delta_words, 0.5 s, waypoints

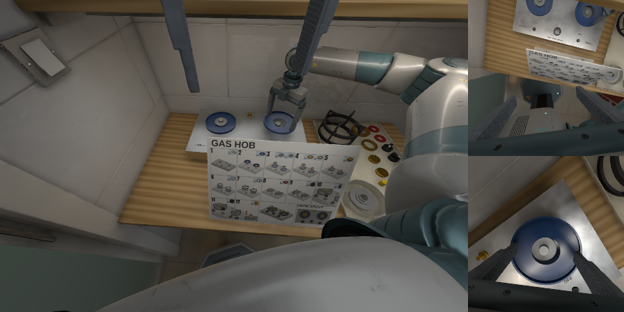R 209 470 551, 1 100 0, 65 -1 -76, 120. L 20 89 196, 1 100 0, 96 -1 27, 128. Base. Camera 584, 0 80 60, 100 0 0

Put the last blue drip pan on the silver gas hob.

R left 3 down 9 away 1 tipaway 0 open 2 L right 1 near 1 tipaway 0 B500500500
